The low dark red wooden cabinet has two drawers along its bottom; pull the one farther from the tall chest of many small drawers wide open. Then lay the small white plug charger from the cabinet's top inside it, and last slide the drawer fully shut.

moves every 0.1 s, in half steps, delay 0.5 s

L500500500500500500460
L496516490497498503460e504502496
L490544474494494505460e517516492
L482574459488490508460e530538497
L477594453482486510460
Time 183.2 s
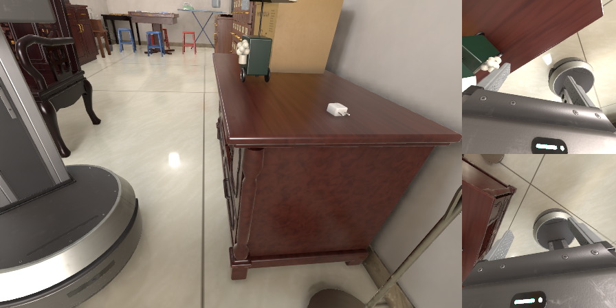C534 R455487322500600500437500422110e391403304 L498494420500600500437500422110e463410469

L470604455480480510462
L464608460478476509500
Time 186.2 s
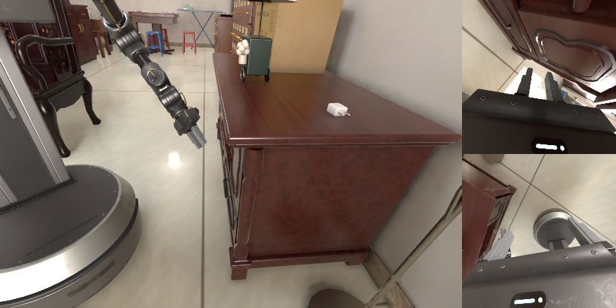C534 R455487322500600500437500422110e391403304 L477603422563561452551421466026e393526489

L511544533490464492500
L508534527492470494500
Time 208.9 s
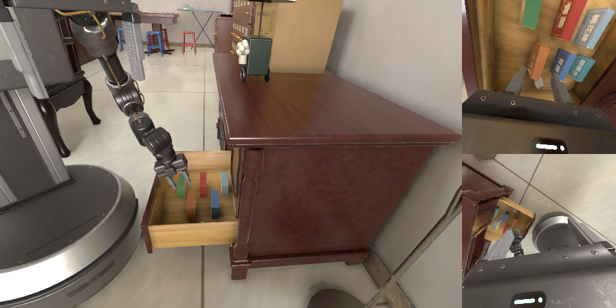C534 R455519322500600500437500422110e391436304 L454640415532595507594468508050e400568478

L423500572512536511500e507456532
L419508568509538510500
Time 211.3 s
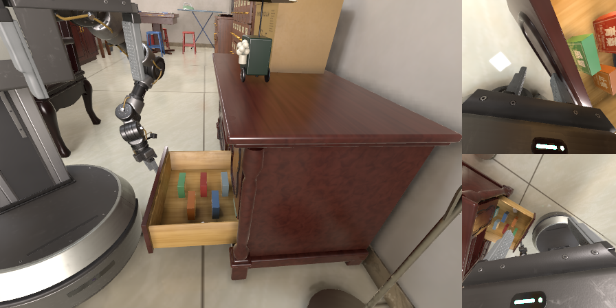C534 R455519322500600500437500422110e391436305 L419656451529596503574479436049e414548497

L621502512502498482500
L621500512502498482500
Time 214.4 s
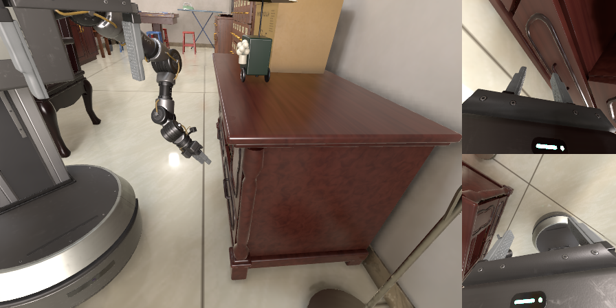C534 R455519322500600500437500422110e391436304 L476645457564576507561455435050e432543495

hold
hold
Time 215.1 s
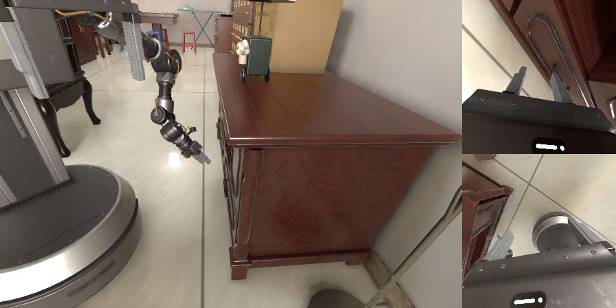C534 R455519322500600500437500422110e391436304 L476645457564576507561455435050e431543495

done
